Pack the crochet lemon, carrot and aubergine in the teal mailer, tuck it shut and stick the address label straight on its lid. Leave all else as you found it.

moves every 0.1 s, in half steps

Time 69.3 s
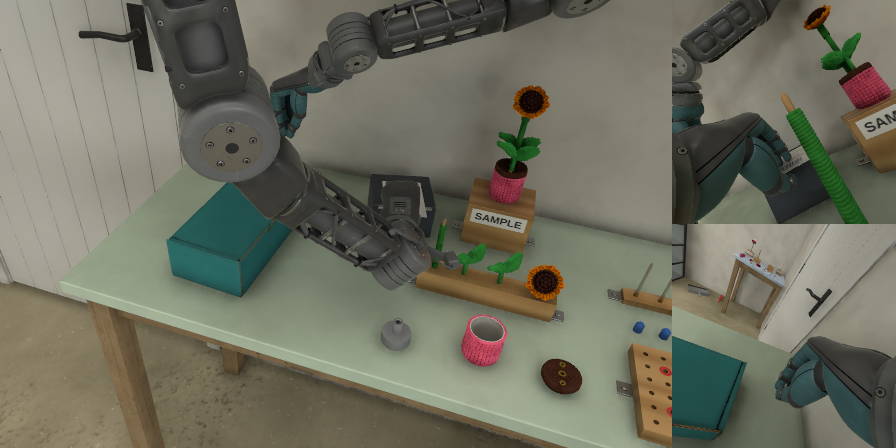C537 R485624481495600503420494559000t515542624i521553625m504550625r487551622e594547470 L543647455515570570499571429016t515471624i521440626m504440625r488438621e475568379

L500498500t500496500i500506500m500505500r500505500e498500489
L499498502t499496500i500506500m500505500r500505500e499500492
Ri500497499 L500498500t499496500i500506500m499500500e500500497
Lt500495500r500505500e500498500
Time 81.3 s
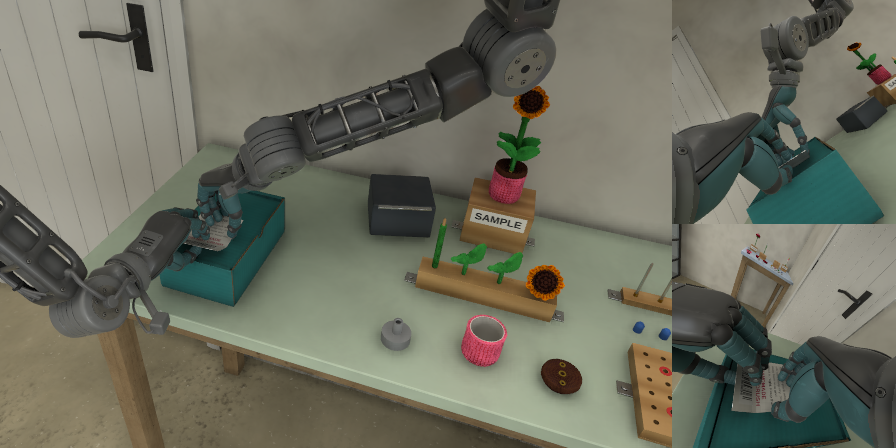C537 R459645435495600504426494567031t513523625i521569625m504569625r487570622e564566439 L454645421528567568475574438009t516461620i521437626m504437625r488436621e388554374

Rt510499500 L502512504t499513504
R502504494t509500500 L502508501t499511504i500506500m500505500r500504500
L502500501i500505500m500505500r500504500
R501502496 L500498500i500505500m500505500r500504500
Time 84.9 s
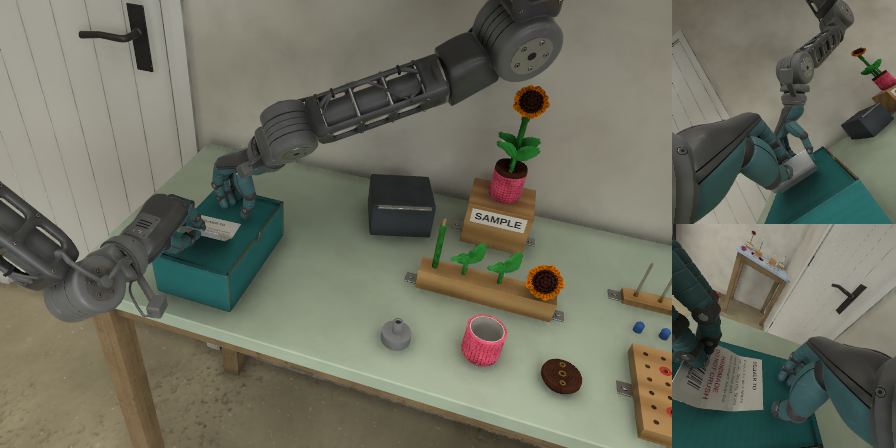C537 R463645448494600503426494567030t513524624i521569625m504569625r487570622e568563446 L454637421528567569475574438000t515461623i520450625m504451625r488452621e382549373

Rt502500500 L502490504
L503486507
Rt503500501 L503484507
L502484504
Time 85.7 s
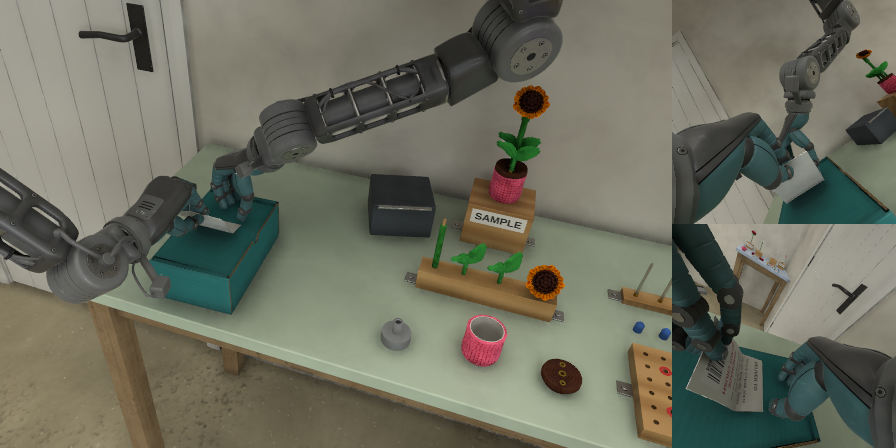C537 R463645448494600503426494567029t518525625i521569625m504569625r487570622e568563446 L455630423528567569475574438000t516461623i522451625m504451624r488453621e379546373

L501482506503500500500e493494507
Rt497500500 L501484506507500497500
Rt497500500 L501484506508500496500
Rt496500500 L502482501508500496500
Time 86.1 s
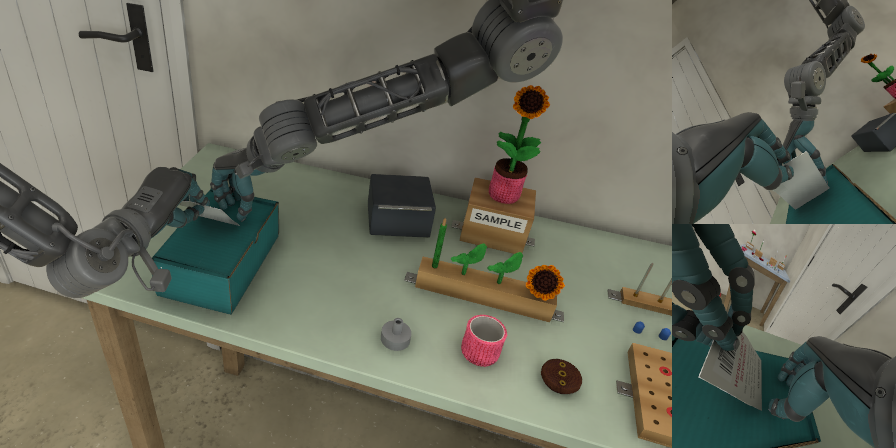C537 R463645448494600502426494567029t518525624i521569625m504569625r487570622e568563446 L456626424529563572476577441000t516461623i522451625m503451624r488453621e378545374

Rt496500500 L500482503507500497500
Rt495500500 L502482504507500497500
L502482504510500497500
Rt495499500 L502484504508500496500t501485495m501505498
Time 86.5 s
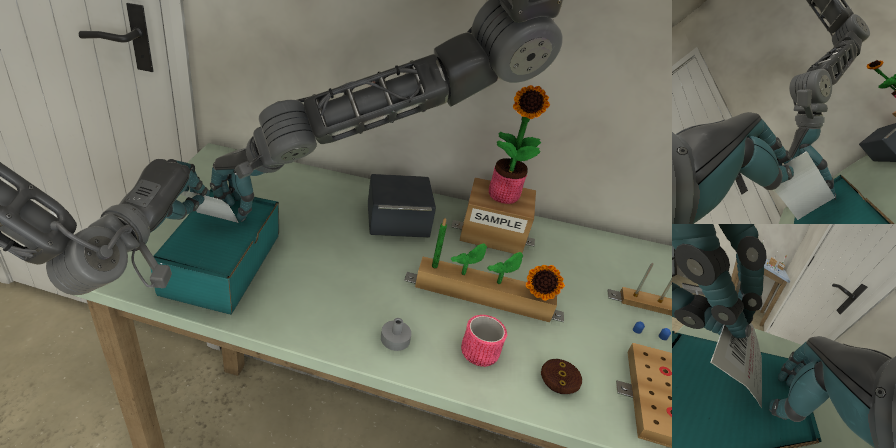C537 R463645447494600502426494567029t517525624i521569625m504569625r487570622e568563446 L456622425531558575478581446000t516461623i522451625m504451624r488453621e377545374

Rt495499500 L502490504504500498500
Rt494499500
L500500500
hold
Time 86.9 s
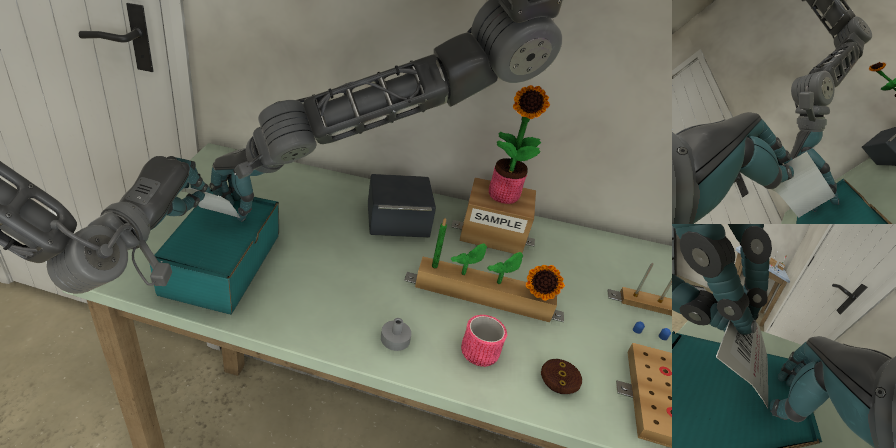C537 R463645447494600502426494567029t516525624i521569625m504569625r487570622e568563446 L456621425531557576478582447000t516461624i522451625m504451625r488452621e377545374

Rt494499500
R505504503
R503500502 L502498501
R500496500
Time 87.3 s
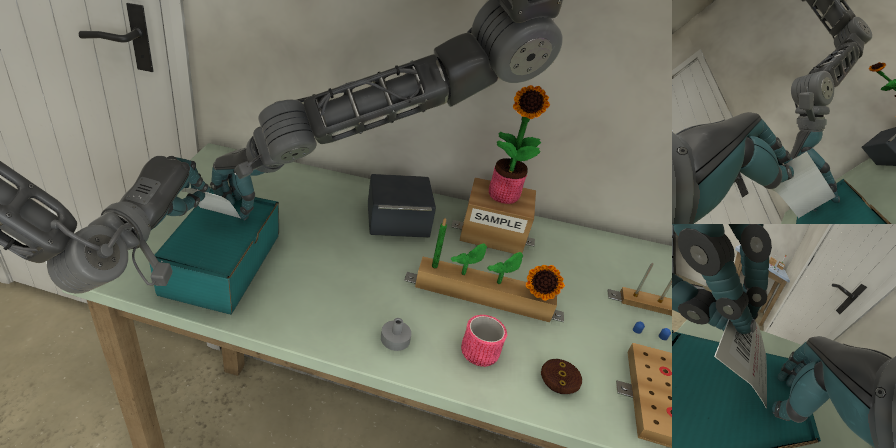C537 R463645448495600503426494567029t512524624i521569625m504569625r487570622e568563445 L456621425531557576478582447000t516461624i522451625m504451625r488452621e377545374

R497490498 L500498500
R498476506t503500500 L500498500
R505468518t504500500 L500498500503500500500
R515466535500498500500 L503506507508500499500i498509496m501506496
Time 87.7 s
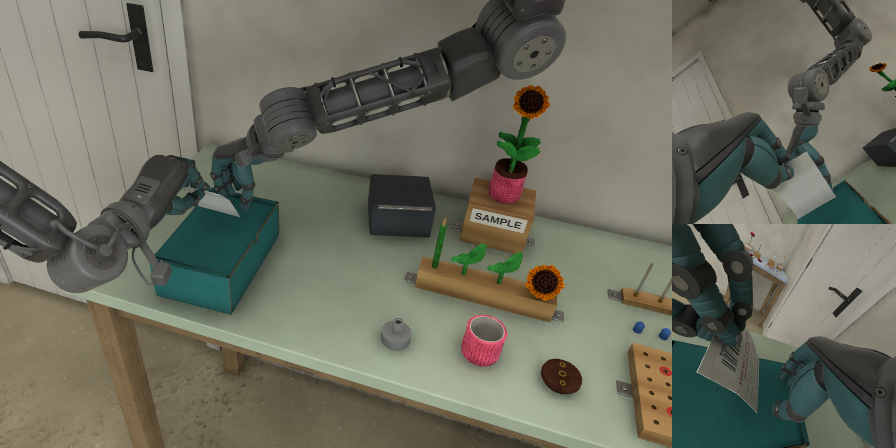C537 R463640450494600503426494567030t513524624i521569625m504569625r487570622e569563447 L456621426531556577479583448000t516461624i522451625m504451625r488452621e377545374

R518468544500494500500t502500500 L506514512512500496500
R522472552500490500500e529472545 L510518514519500494500
R524476556500490500500e530468548 L508520516522500493500
R526478557500490500500 L508516513516500494500
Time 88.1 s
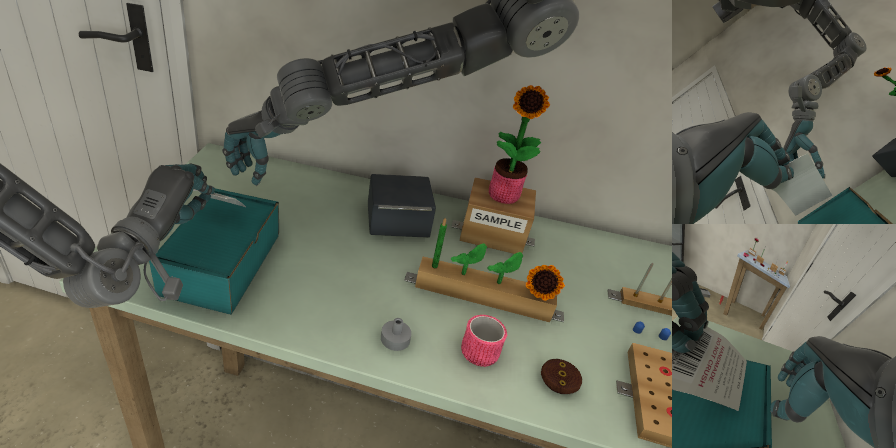C537 R468634461494600503422494562030t515524624i521569625m504569625r487570622e576557455 L458624429533544583482590460000t515462624i520452625m505451624r488453621e384551376

R524480553500490500500 L506510509510500497500i500507497
R513486534
hold
hold
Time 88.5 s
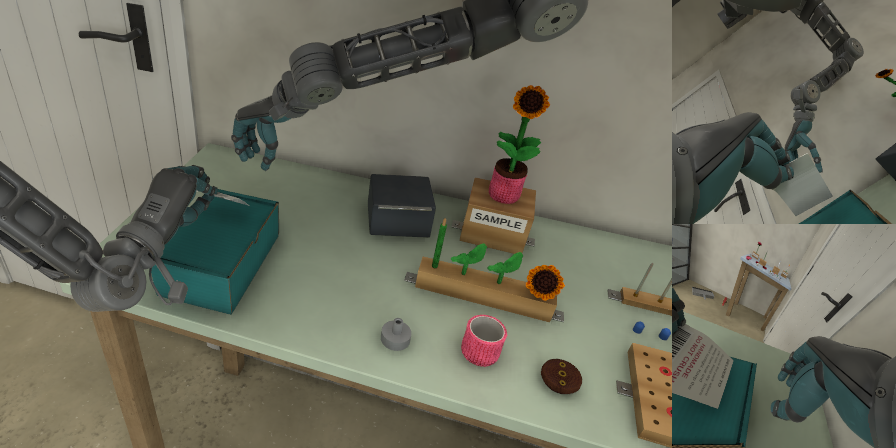C537 R471631467494600503419493559030t515524624i521569625m504569625r487570622e579553460 L458625430534541585483591462000t515462624i520452625m505451624r488453621e387553377

hold
hold
hold
L500508500501502498500
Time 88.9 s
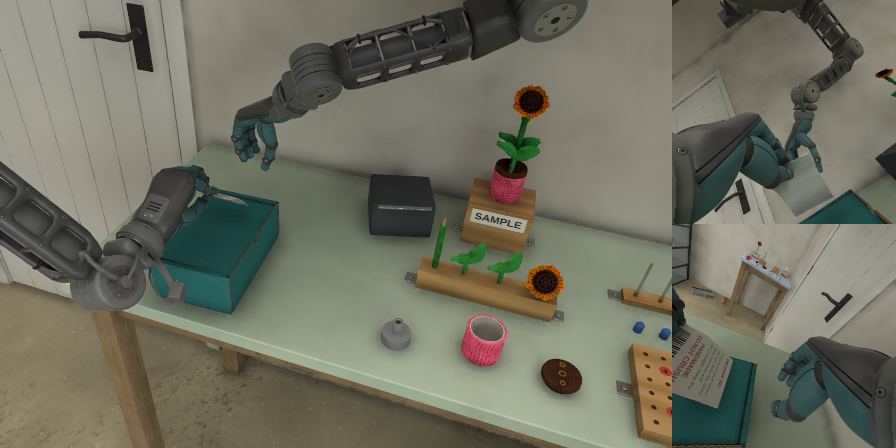C537 R471632467494600503420493559030t515524624i521569625m504569625r487570622e579553460 L458625430534541585483591462000t515462624i520452625m505451624r488453621e387553377

L501514498500504497500
L501514498498504496500
R500502497 L501514498498504496500
R493506483 L501518498t503484494i500506498
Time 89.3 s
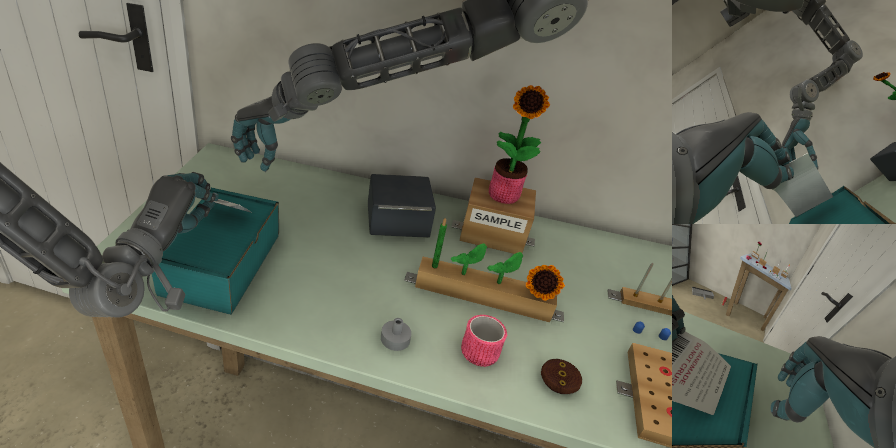C537 R470632467494600503420493559030t515524624i521569625m504569625r487570622e579553460 L459628430537541583484591462000t515462624i520452625m505451624r488453621e389555378

R485510465 L501520496
R479514446 L496524488500500500500
R473518437 L495526482
R474520433e470524469 L494528481
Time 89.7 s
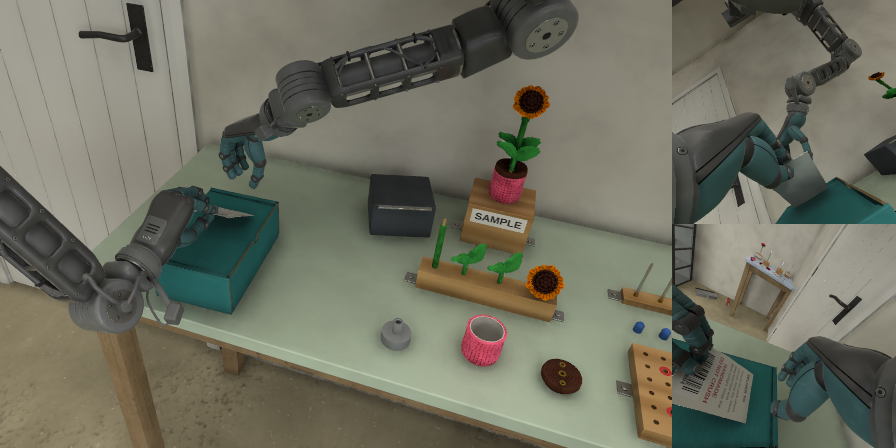C537 R467635457494600503420494559030t515524624i521569625m504569625r487570622e575558455 L458633427537541583485591462000t516461624i521451625m505451624r488453621e393557378

R473520434e467522470 L494528484
R478528445e470522469 L498522489
R482534456 L499514494
R491534474
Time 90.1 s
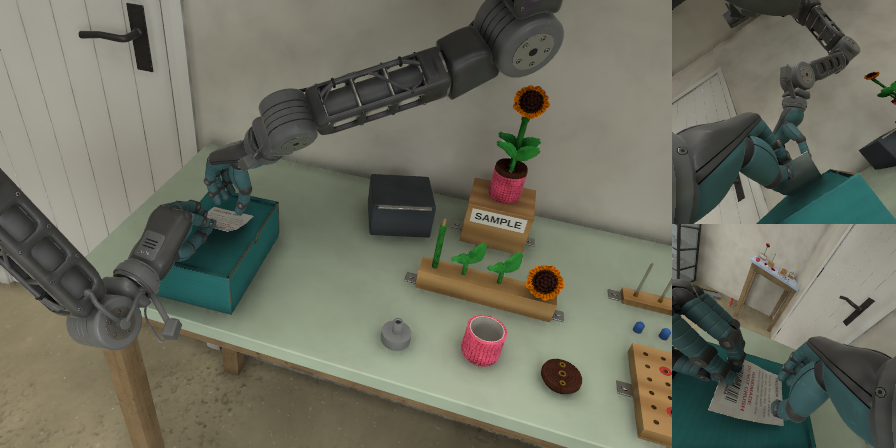C537 R461641444494600503419494559030t515524624i521569625m504569625r487570622e569562448 L457638425537541583485591462000t516461624i521451625m505451624r488453621e397560378

R495530489
R500526500
R500520500
hold
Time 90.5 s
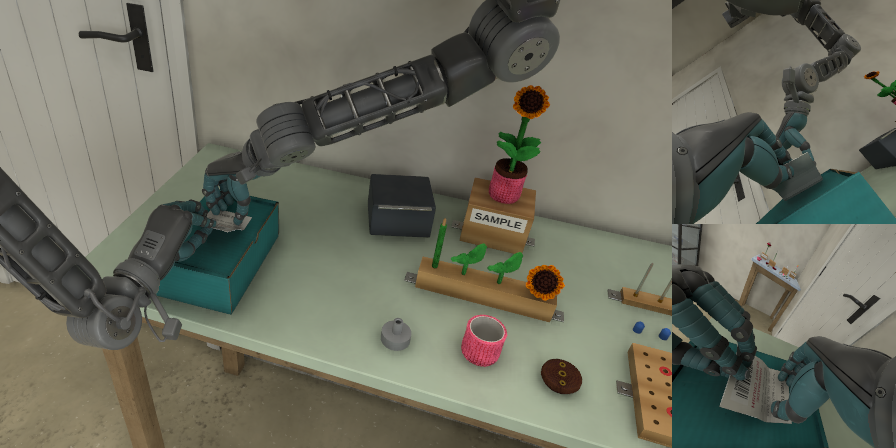C537 R461645443494600503419494559030t514524624i521569625m504569625r487570622e567563446 L457638425537541583485591462000t516461624i521451625m505451624r488453621e397560378

R503512500t501501500
hold
Lt502484493
Rt502501501
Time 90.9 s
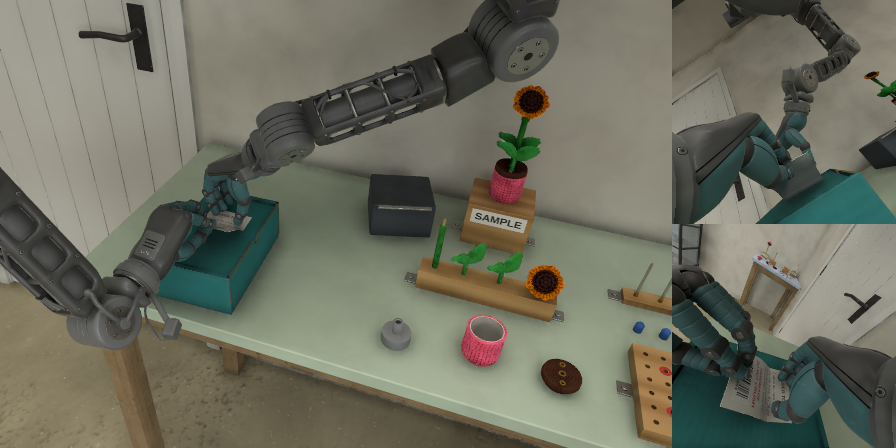C537 R461645443494600502419494559030t514524624i521569625m504569625r487570622e567563446 L457638425537541583484591462000t516461623i521451625m505451624r488453621e397560378

hold
Rt503501501
L498498499
hold
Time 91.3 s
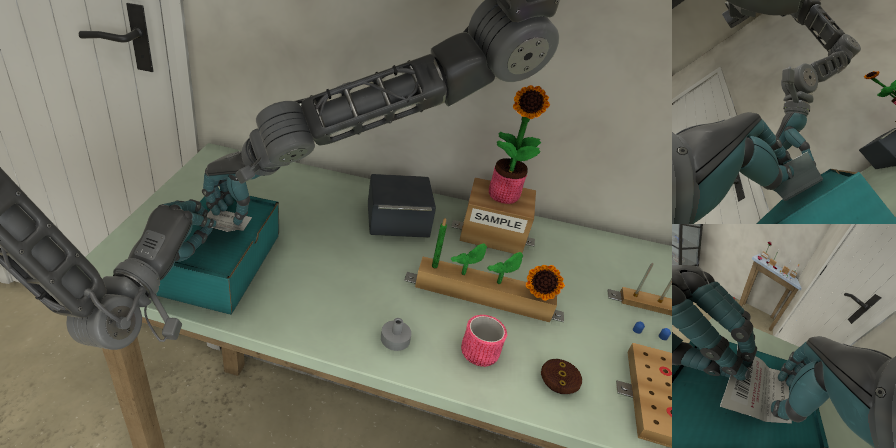C537 R461645443494600502419494559030t514524625i521569625m504569625r487570622e567563446 L457638425537541583485591462000t516461623i521451625m505451624r488453621e397560378

Rt503501500
hold
Rt503501500
L500500497t501492498i499504499m500503499
Rt503501500 L500504497t499500500i500499500m500501500
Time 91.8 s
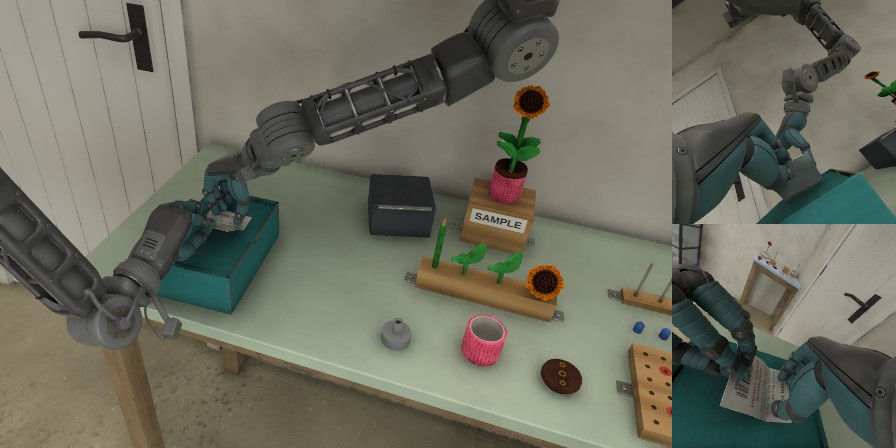C537 R461645443494600502419494559030t514524624i521569625m504569625r487570622e567563446 L457638425537541583484591462000t516461623i521451625m505451625r488453621e397560378

L498508496t500502500i500498501m500498500r500498500
Rt504501500 L498510499t500504500i501493502m500496500r500495500
R503504500 L498510499t500509500i501485500m500489501r500488500
R503494500t504501501 L500508497t500511500i500488499m500488500r500490500
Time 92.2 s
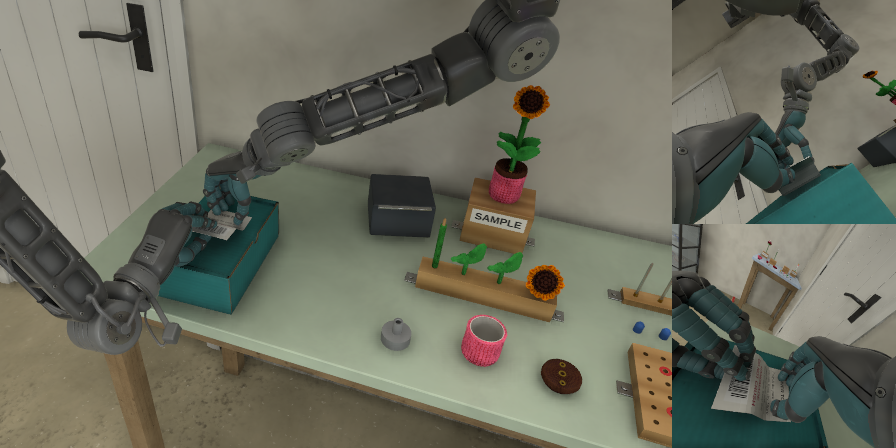C537 R461645444495600502419494559029t516525624i521569625m504569625r487570622e567563446 L457639425537541583485591462005t516466624i522445627m505446625r488447621e399561378

R496488488 L498508496t499512500i500490499m499491500r500490501
R491488474t499500500 L500506497t499509501i499496500r499493501
R490496466t497499500e488506486 L500504500
R491506467e486506488
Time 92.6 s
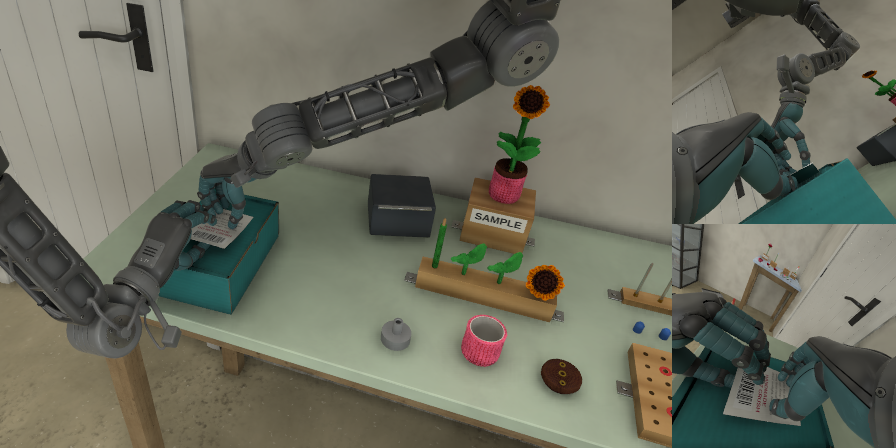C537 R460643438494600503419494559029t516525625i521569625m504569625r487570622e566564444 L457641424537541583485591462024t515476624i521436626m504437625r487436622e401562378

R493514478 L500502500t500502500
R498518489
R500514497 Lt500502500
L500502497t500501501
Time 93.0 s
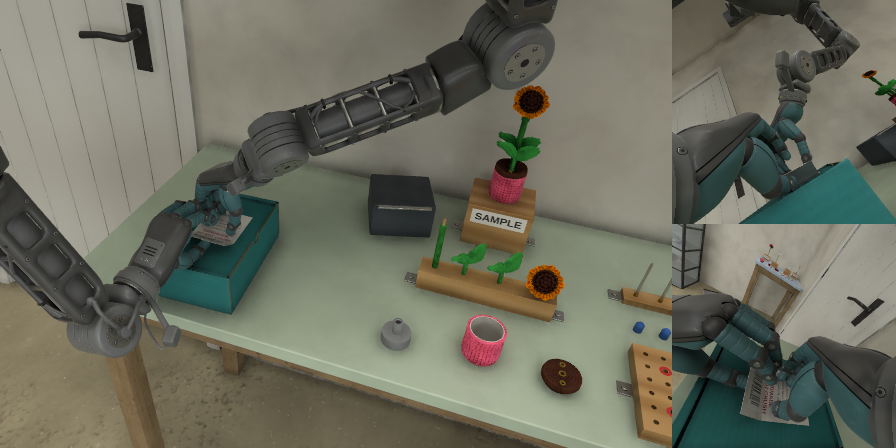C537 R459645436494600502419494559030t513524624i521569625m504569625r487570622e564565442 L457641424537541583485591462023t515475624i521436626m504437625r487436622e401561378

L497502493
Rt503500500 L495500487
L494498481t500501500m500499500
L493498475
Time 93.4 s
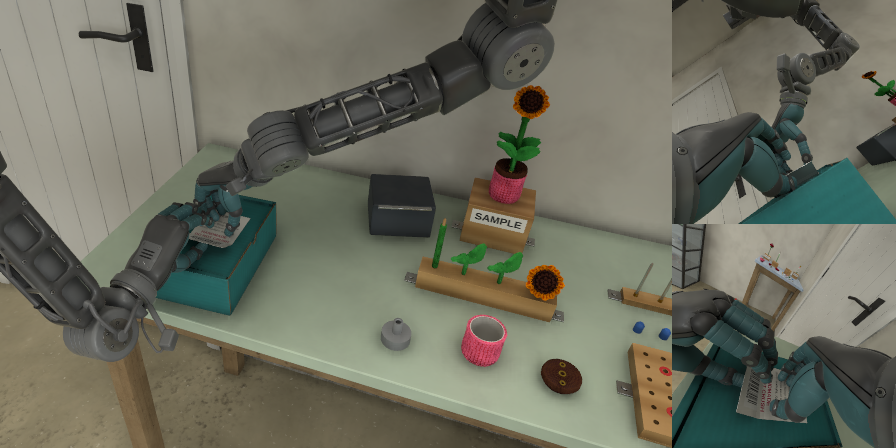C537 R458645436494600502419494559030t517524624i521569625m504569625r487570622e564565442 L456641422537541583485591462024t514476625i521436626m504437625r487436622e400561377

L494496477t501500500
Rt498500500 L496496478t501499500
Rt496500500 L497496480t501498499
Rt495500500 Lt501496499
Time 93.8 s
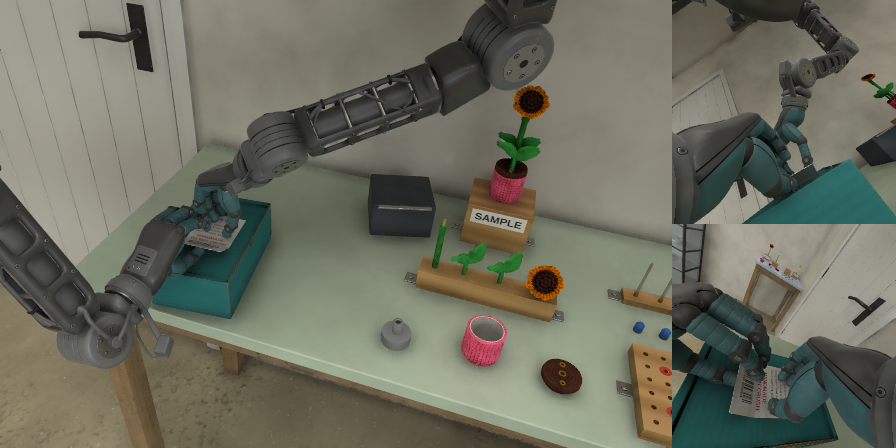C537 R458645435494600502419494559029t520525624i521569625m504569625r487570622e564565442 L456640419537541583485591462026t514478625i521436626m504436625r487436622e400561376

Rt494500500
Rt493500501
Rt492500501 Lt501496500
L500500500t500496500
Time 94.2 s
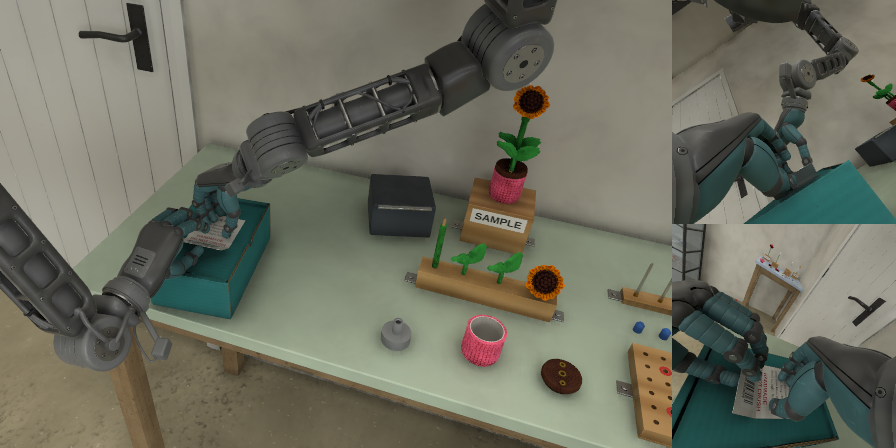C537 R458645435494600502419494559029t518525625i521569625m504569625r487570622e564565442 L455640418537541583485591462021t515473624i521436626m504436625r487436622e400561375

Rt492499500 L499500494
Rt492499500 L498500489
Rt491499500 L498500489t500499500
Rt492498500 L499498492
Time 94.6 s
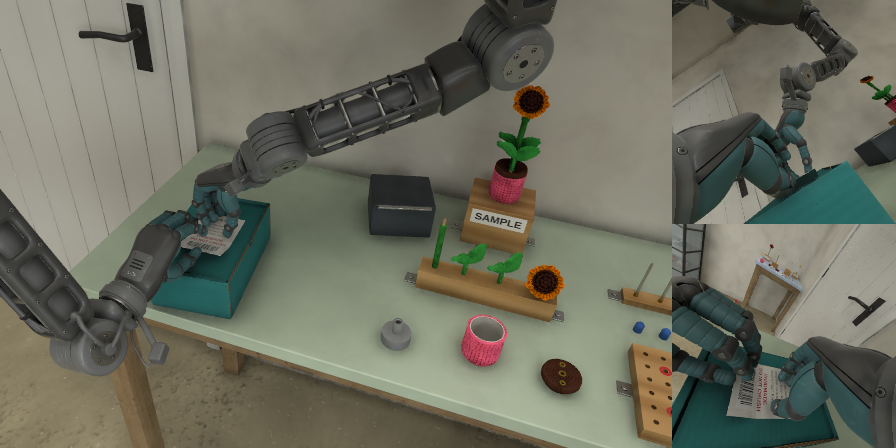C537 R458645435494600502419494559028t515525625i521569625m504569625r487570622e564565442 L455640416537541583484591462018t515470624i521436626m504436625r487436622e399561374

hold
hold
hold
Rt497498499
hold
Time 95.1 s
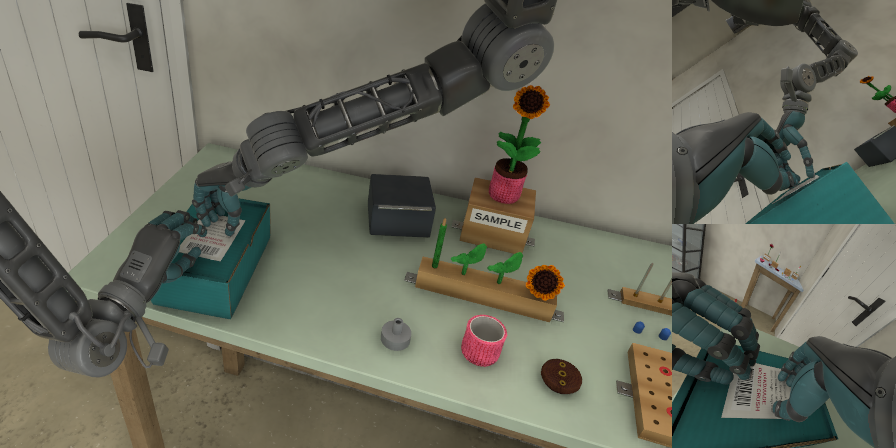C537 R458645435494600502419494559029t512525624i521569625m504569625r487570622e564565442 L455640416537541583485591462018t515470624i521436626m504436625r487436622e399560374

Rt499498500 L502502504
hold
Rt500498501 L502500501
Rt501498501
hold
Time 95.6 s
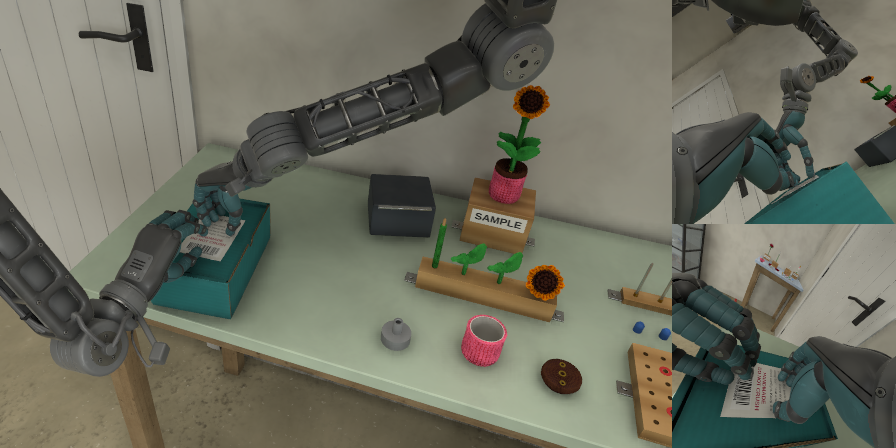C537 R458645435494600502419494559030t512524624i521569625m504569625r487570622e564565442 L455640416537541583485591462018t515470624i521436626m504436625r487436622e399561374

Rt502498501 L499500494
L494498477
Rt502499501 L491494457496496502500
L490496451483486507500
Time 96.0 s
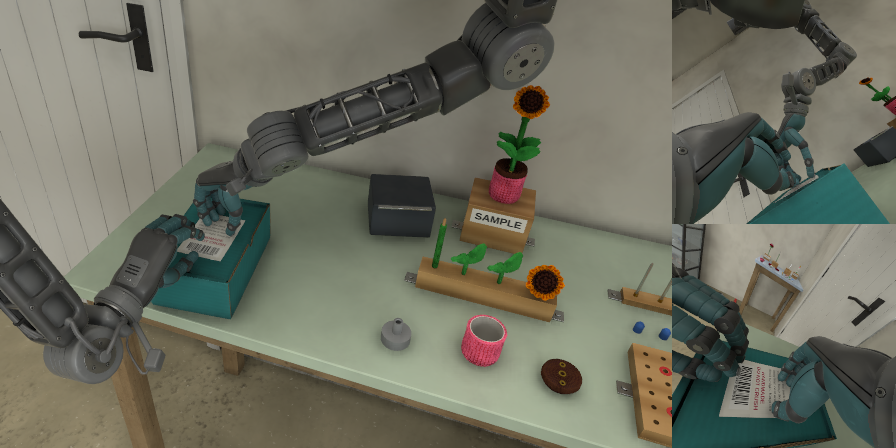C537 R458645436494600502419494559030t513524624i521569625m504569625r487570622e564565442 L454639412536542583485591461018t515470624i521436626m504436625r487436622e398560372

Rt502499501 L491500454470478511500
L490506461465474512500
Rt503499501 L492514470465476512500
L496528488477484508500
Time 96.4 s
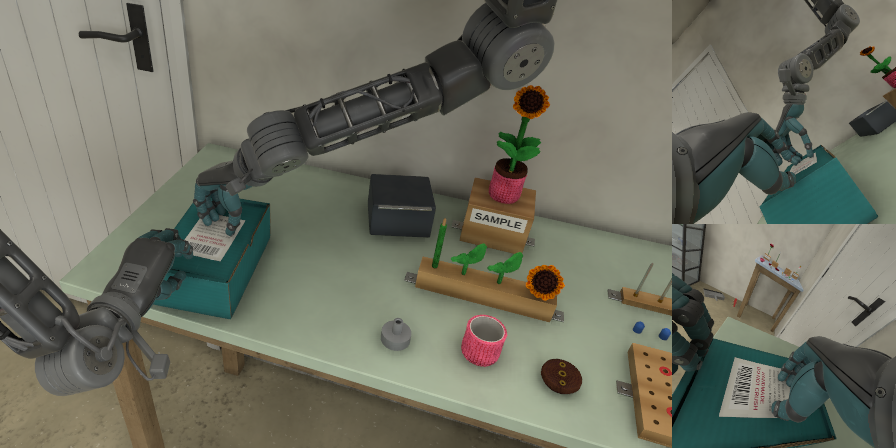C537 R459645436494600502419494559030t514524625i521569625m504569625r487570622e564565442 L451641403518564575486577438018t515470624i521437626m504436625r487436622e392554364

L499536504
R503512500t504499500 L503528517499498502500
R501510496 L502514521
R498510482 L501504513
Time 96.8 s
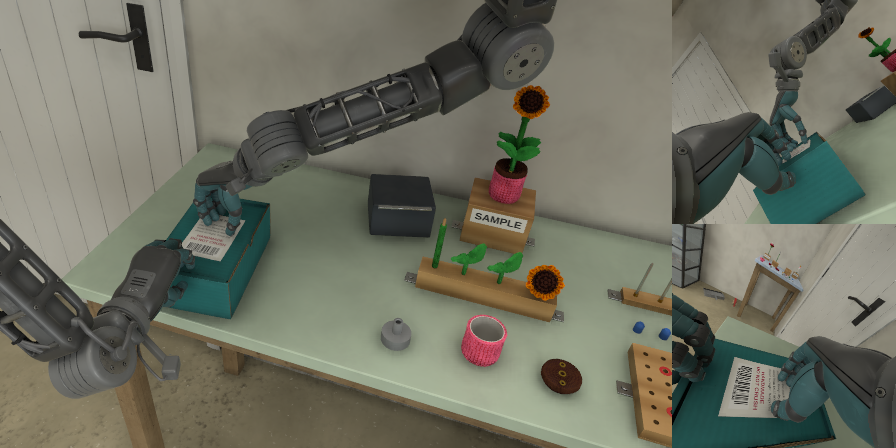C537 R459645436495600503419494559030t514524624i521569625m504569625r487570622e564565442 L452647406514567573487575435018t515470624i521437626m504436625r487436622e396557365

R494510467
R493510458t505498501
R494508459
R496508458t506496501
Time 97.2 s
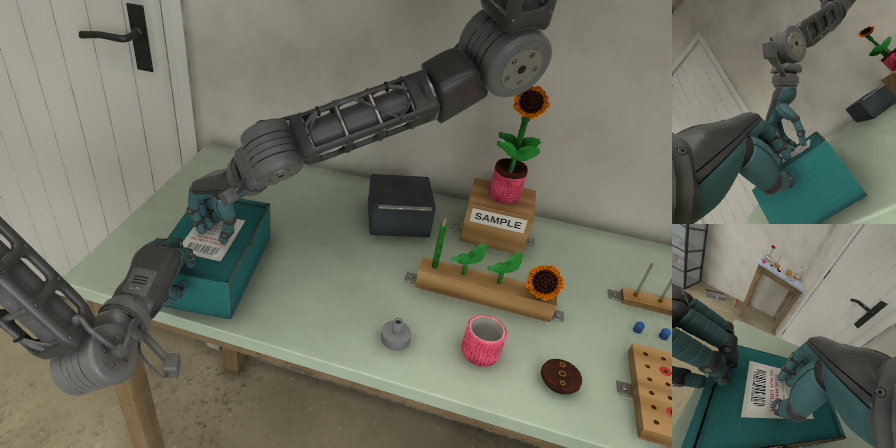C537 R457645429494600503419494559027t514527624i521569625m504569625r487570622e562567438 L452647406514567573487574434019t515470624i521437626m504436625r487436622e395557365

R496508458
R496510458t506494501e488504479
R496508461t505494502e485504482
R500508476t505493502 Lt499499500
